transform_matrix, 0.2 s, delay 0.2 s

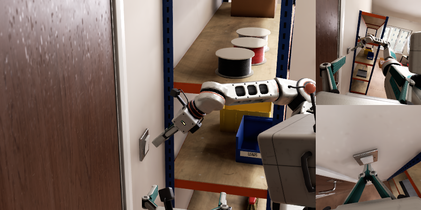R 546 -417 1262, 70 -5 -71, -7 -100 1, 0. L 334 80 1400, 4 -100 -7, -100 -4 0, 144. Camera 128 1062 2044, 25 -89 -39, -96 -26 -2
right matrix: 0.708 -0.070 0.703 0.546 -0.045 -0.998 -0.054 -0.417 0.705 0.007 -0.710 1.262; gripper: 0.000
left matrix: 0.000 -0.999 0.041 0.334 -0.070 -0.041 -0.997 0.080 0.998 -0.003 -0.070 1.400; gripper: 0.144

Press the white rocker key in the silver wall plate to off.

right matrix: 0.702 -0.068 0.709 0.552 -0.045 -0.998 -0.051 -0.417 0.711 0.004 -0.704 1.263
left matrix: 0.000 -0.999 0.040 0.334 -0.070 -0.040 -0.997 0.080 0.998 -0.002 -0.070 1.400
